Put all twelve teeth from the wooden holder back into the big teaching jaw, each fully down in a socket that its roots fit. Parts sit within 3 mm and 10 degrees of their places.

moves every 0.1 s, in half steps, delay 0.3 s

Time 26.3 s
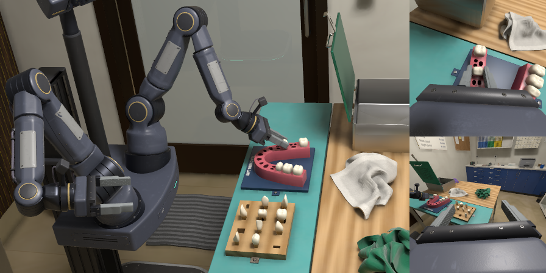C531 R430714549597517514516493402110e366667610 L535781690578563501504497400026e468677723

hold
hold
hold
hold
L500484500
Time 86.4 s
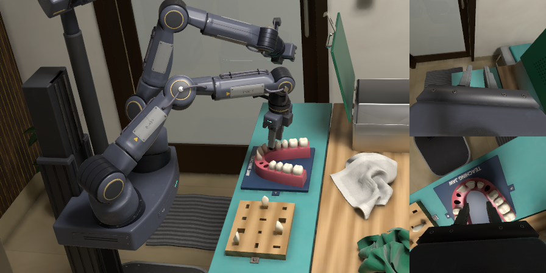C531 R525771677486598510558500581040e456706658 L548739763535564568589500454027e455669720

R490498471505538502500
R490498471505538502500
R492498471505538502500
R492498469505538502500
R490498471505538502500
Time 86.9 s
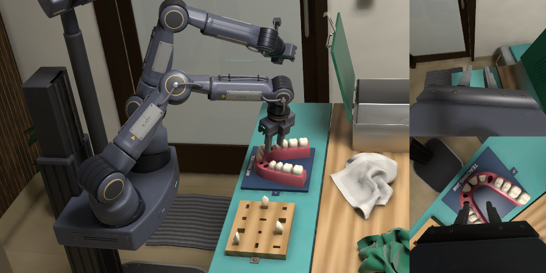C531 R523771669486597520583500555040e454700655 L548739763535564568589500454027e455669720

R490498471503538501500
R492498469503538501500
R492498469503538501500
R490498471502538499500
R490498471500538500500
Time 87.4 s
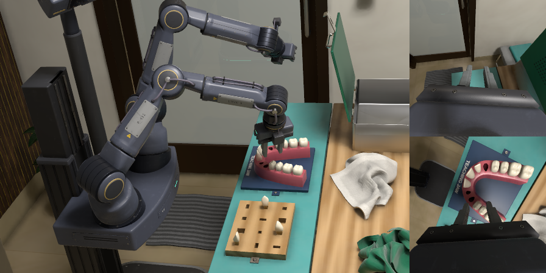C531 R521771662493596528597500523040e450694654 L548739763535564568589500454027e455669720

R492498469500538500500
R492498471500538500500
R490498470498538501500e484488502
R492498469496538500500
R492498469496538500500
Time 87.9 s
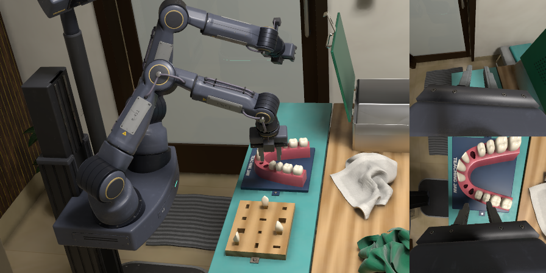C531 R520771654504595530599500487040e445690655 L548739763535564568589500454027e455669720

R492500471498538501500
R490500471496538502500
R492500469494538502500
R490498470495538504500
R492498469497538503500
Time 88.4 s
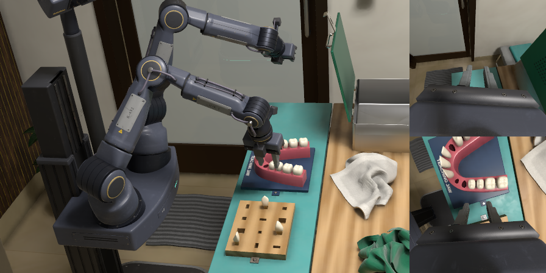C531 R518771646514596525588500452040e441688657 L548739763535564568589500454027e455669720

R490500471495538504500
R490500471495538504500
R490500470496538506500
R492502469497538508500
R492502471497536508500
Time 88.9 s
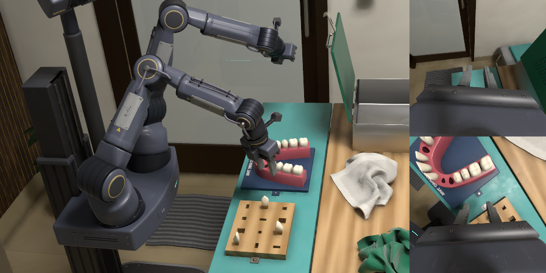C531 R516771638518597516565500424040e438690661 L548739763535564568589500454027e455669720

R492502471495536509500
R490502470495538509500
R490506470497538508500
R490508470499538509500
R490508471499538509500
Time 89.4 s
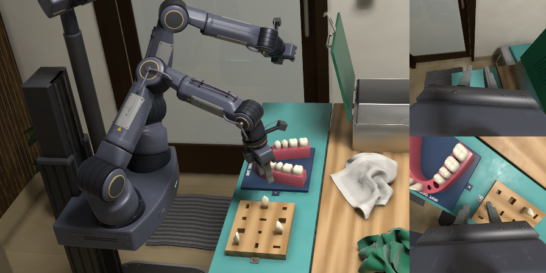C531 R514771631515599506536501407040e440694665 L548739763535564568589500454027e455669720

R491510473497536510500
R493514477500536511500
R493518479500536511500
R494526485501530508500e521510487
R497534493500524506500e517500482
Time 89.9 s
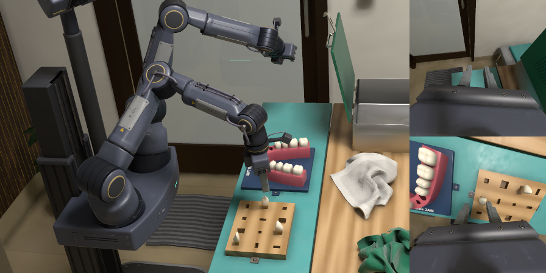C531 R512774623508600500501500400040e444699666 L548739763535564568589500454027e455669720

R497538497502514504500
R497540499
R497532499
R497518499
hold
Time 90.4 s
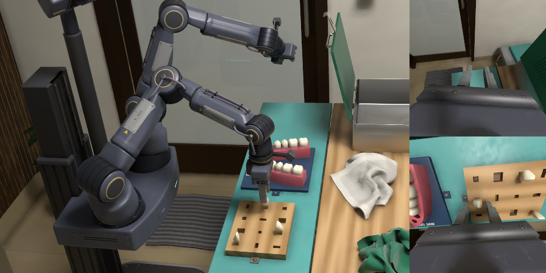C531 R511781620500600500476500403040e449702663 L548739763535564568589500454027e455669720

hold
hold
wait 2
R499498498
R499498498500502500480
R499498498
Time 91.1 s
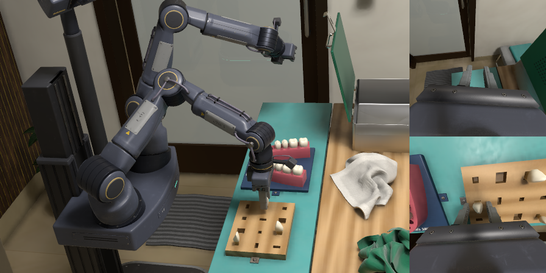C531 R511786620500600500476500403040e451704663 L548739763535564568589500454027e455669720

hold
hold
hold
hold
R497496499
R497484499500498500496
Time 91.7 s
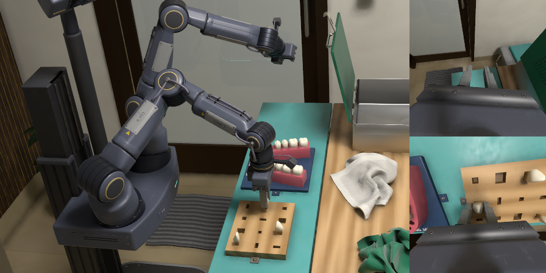C531 R512786620500600500475500403023e451704663 L548739763535564568589500454027e455669720

R500470500
R500456500499494498500
R497450499499488498500
R498456501500476496500
R498466505500468496500
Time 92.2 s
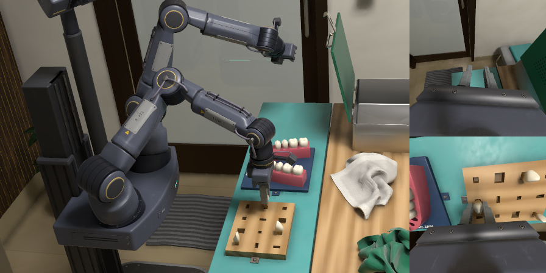C531 R512782620500600500476500403023e450703663 L548739763535564568589500454027e455669720

R499472507500464496500
R499474509500462494500
R499478513500462494500
R501480519502460495500
R502482521502462495500
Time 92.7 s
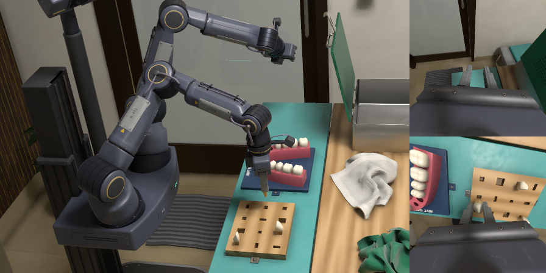C531 R512772621504600500502500400023e445696662 L548739763535564568589500454027e455669720

R502484521502462495500
R501486523502462495500
R502488525502462495500
R502492527502462495500
R502494525503462497500
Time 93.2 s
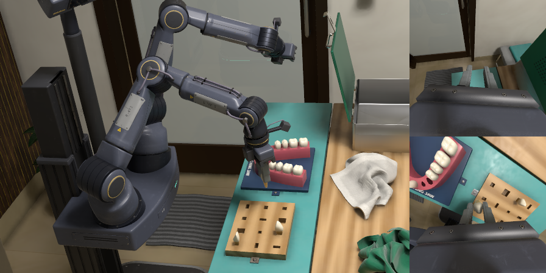C531 R513768627508600503537500407023e441691660 L548739763535564568589500454027e455669720

R502494525503462497500
R502494525503462497500
R502496527503462497500
R502498525504462498500
R502498527504462498500
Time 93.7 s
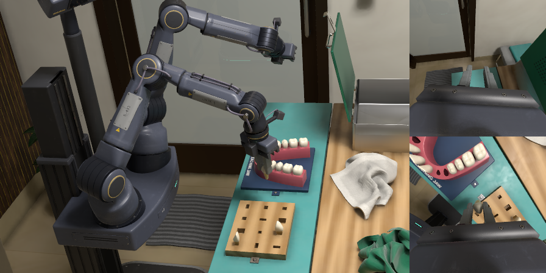C531 R514766634510599509568500426023e438687658 L548739763535564568589500454027e455669720

R502498525504462498500
R502498525502462499500e507494484
R502498525502462499500
R502498527504462498500
R502500525502462499500
